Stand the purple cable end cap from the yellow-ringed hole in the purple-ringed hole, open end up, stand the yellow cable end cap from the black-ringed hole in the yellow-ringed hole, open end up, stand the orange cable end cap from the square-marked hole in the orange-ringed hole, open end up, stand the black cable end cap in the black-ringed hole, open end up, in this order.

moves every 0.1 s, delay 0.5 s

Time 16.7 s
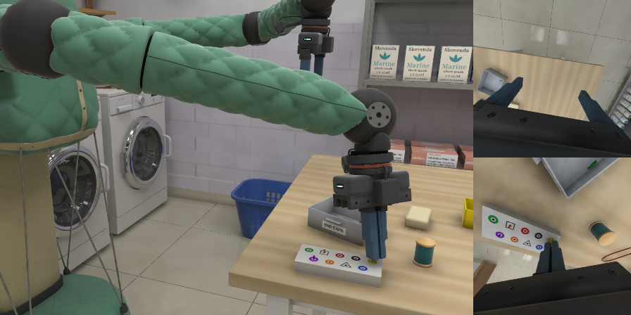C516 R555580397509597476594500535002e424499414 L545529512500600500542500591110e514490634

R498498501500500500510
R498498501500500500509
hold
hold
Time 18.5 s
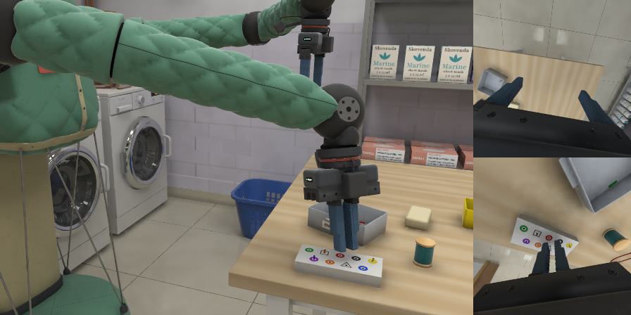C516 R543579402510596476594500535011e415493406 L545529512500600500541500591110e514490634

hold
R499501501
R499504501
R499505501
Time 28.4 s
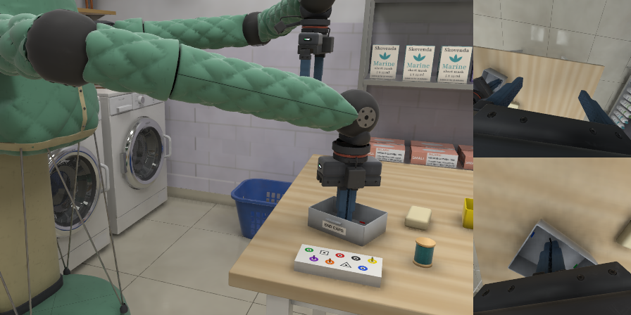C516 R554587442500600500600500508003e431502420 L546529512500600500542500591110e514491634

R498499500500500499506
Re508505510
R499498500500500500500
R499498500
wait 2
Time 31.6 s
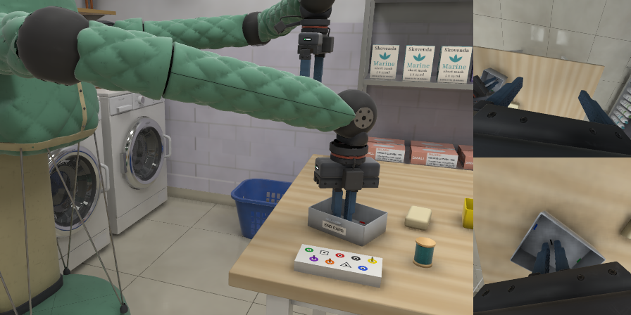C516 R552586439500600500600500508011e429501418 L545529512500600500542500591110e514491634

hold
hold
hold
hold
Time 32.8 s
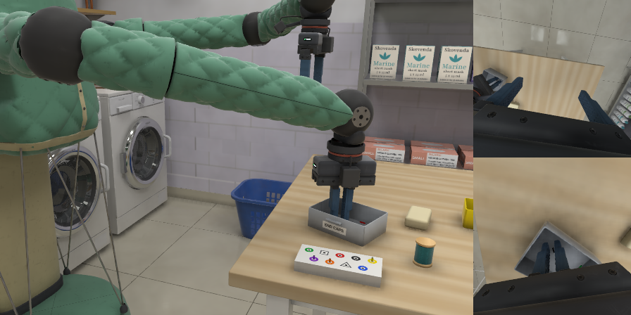C516 R552587443500600500600500508007e429501419 L545529512500600500542500591110e514491634

hold
hold
R499498500500500500506
hold
hold
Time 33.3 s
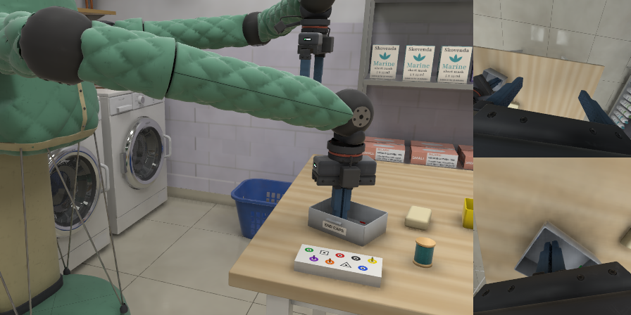C516 R552587443500600500600500508003e429501419 L545529512500600500542500591110e514491634

hold
hold
R498487500
R498475500
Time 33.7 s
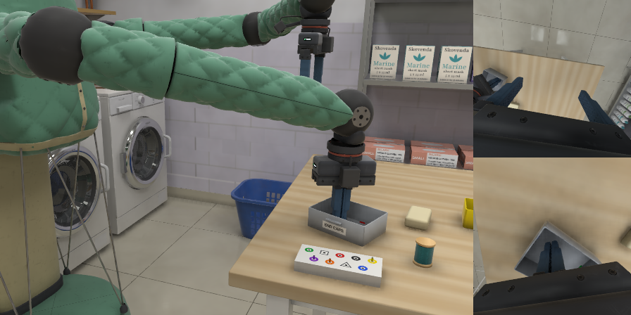C516 R551587443500600500600500508002e429501419 L545529512500600500542500591110e514491634

R499465498502501499500e505490505
R499462494506503499500
R498470484516507500500
R497482473527512499500
R497492466533514498500
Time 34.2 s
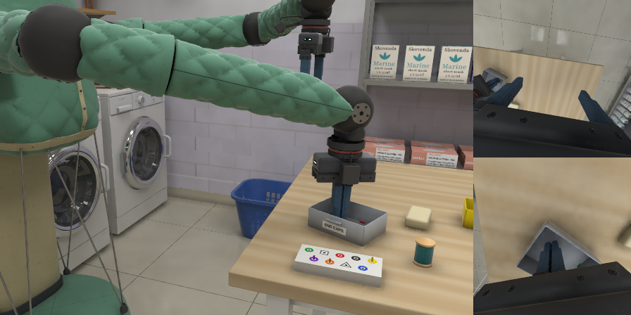C516 R551583443500600500600500508002e429500418 L546529512500600500542500591110e514491634

R497494463535515496500
R497494464536515494500
R496494464535515492500
R496495464534515490500
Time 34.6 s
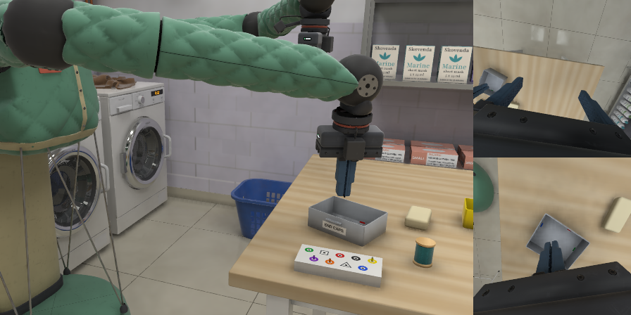C516 R551570440501599512600499502002e426496415 L545529513500600500542500591110e514490634

R496495464533515488500
R495497464533515487500
R495501467530514487500
R496513478520510490500 L500499502
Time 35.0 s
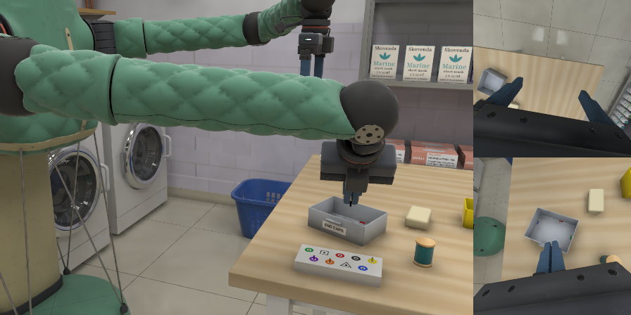C516 R551567425513581557598499480002e417512407 L546529512500600500541500591110e514490634

R497523488511506495500
R499523498505502498500
R499518501
R498512502
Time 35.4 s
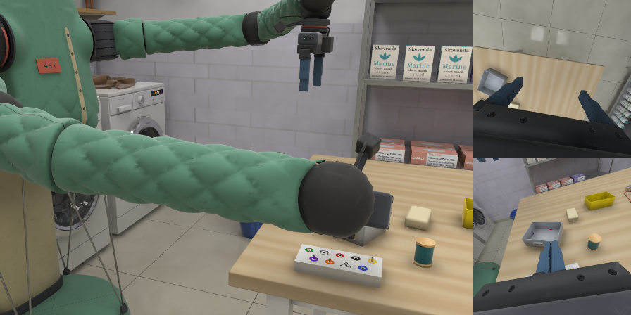C516 R549565407542536584590499456002e407530402 L545529512500600500542500591110e514490634

R498508501
R498504501 L499498500
hold
L499499501
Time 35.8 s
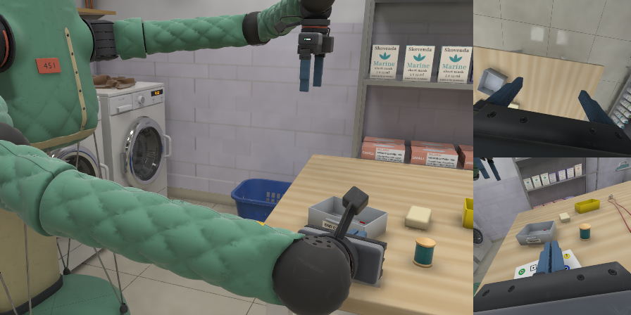C516 R549574402550519585586500449002e405543404 L545529512500600500542500591110e514491634

hold
hold
R499497502
hold
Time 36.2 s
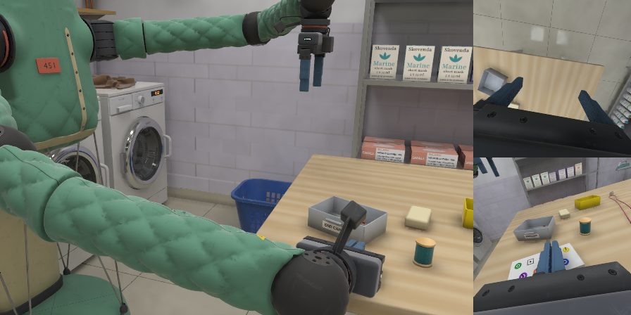C516 R548578401550519585586500449002e406545406 L545529512500600500542500591110e514491634

hold
L499498502
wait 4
R499498503
hold
hold
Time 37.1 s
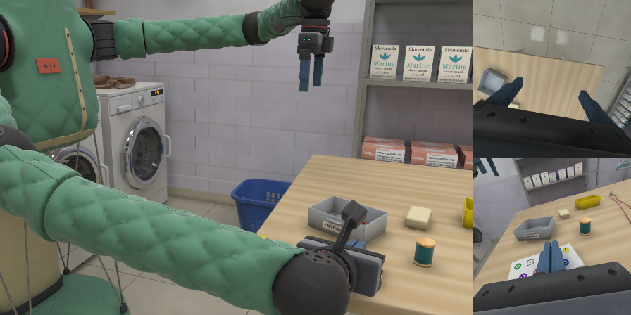C516 R549578402550519585586500449002e406544406 L545529512500600500542500591110e514491634

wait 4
R499498502
R499499502
R499501502
R498501502
R498501502
hold
R499499502
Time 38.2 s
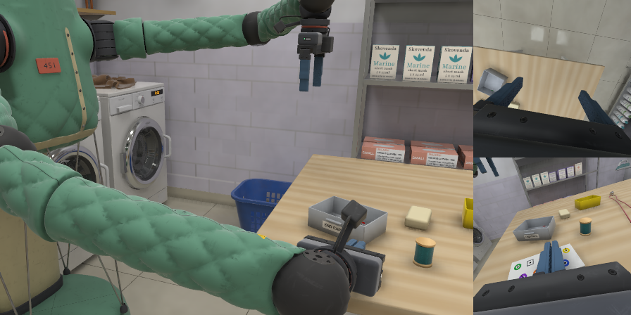C516 R549578402550519585586500449002e406545406 L545529512500600500542500591110e514491634

hold
hold
hold
R499498502500500500510
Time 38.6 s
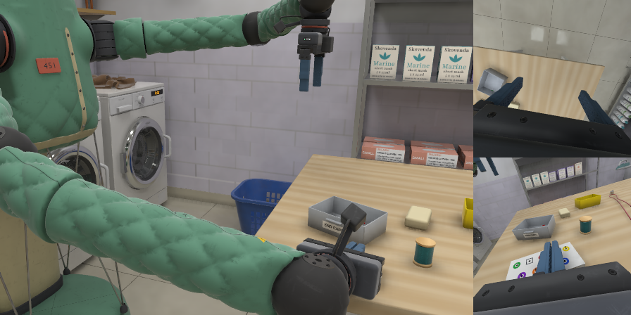C516 R549579402550519585586500449002e406545406 L545529512500600500542500591110e514491634

R499498502500500500509
hold
hold
R498496502
R498492502
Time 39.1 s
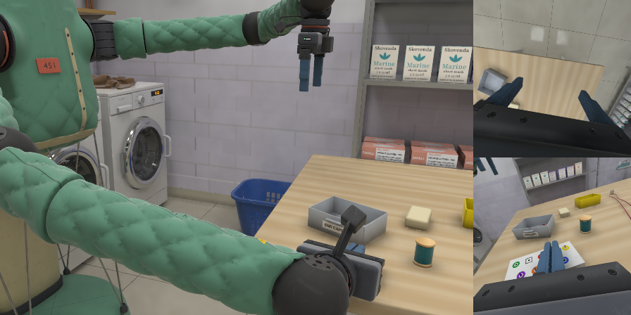C516 R549580402550519585586500449002e406545407 L545529512500600500542500591110e514491634

R498486501e513494508
R499480501e512489506
R494474498500501500540
R486469494500500500540
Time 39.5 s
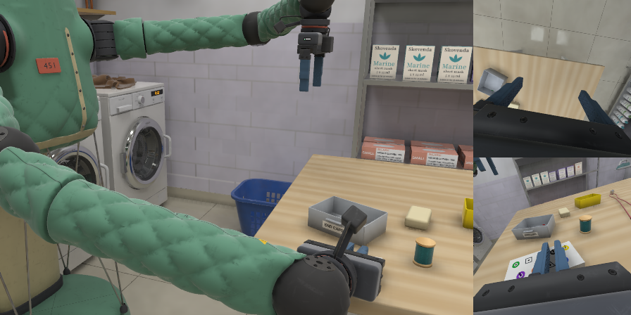C516 R549580402550519585586500450011e407545407 L545529512500600500542500591110e514491634

R480469490500500500540
R477473489500500500540
R478481489500500500540 L500499501
R482485491500500499540
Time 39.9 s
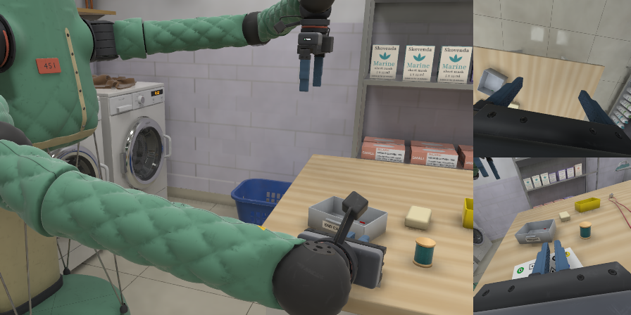C516 R549574402550519585586500449011e405542405 L545529512500600500542500591110e514491634

R488489495500500500532
R493492498
R496494500500499500500
R497497501
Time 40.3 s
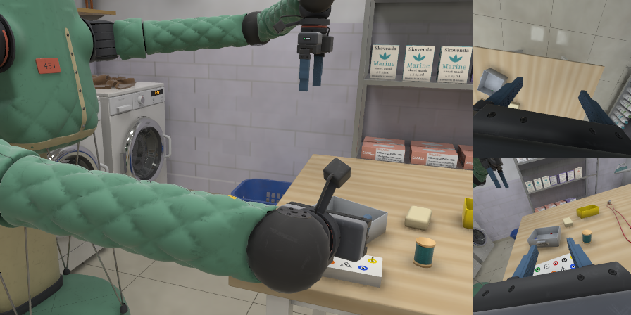C516 R540562397550519584586500449068e395538397 L545529512500600500541500591110e514491634

hold
R499498501
hold
hold
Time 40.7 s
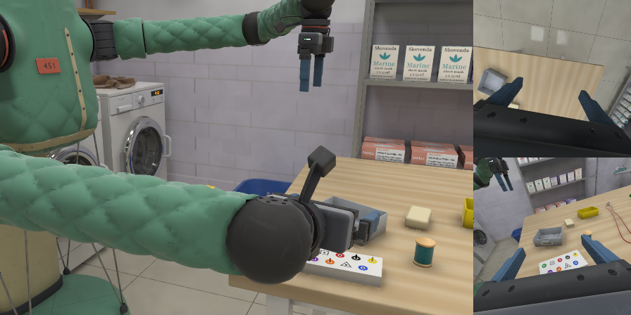C516 R536559394550519584586500449110e389537393 L545529512500600500542500591110e514491634

hold
hold
hold
hold
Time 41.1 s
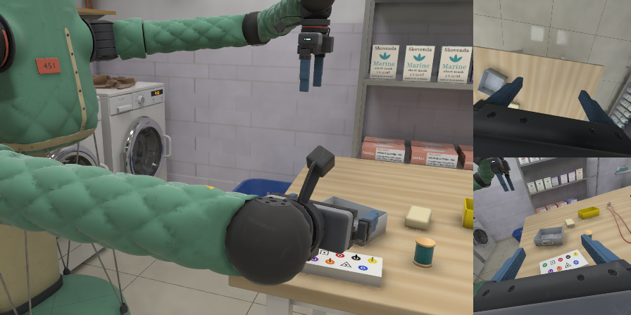C516 R536558394550519585586500449110e389537393 L545529512500600500542500591110e514491634

hold
hold
hold
hold
